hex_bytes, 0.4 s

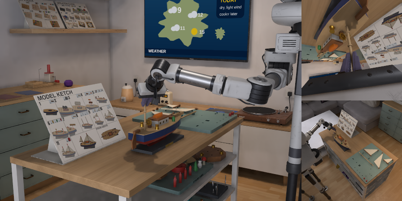R -24 303 1493, -27 70 65, -92 0 -39, 8. Base. Camera 521, 0 19 98, 100 0 0

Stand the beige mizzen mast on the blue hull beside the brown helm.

8CB8008C8800800800FFF800800800
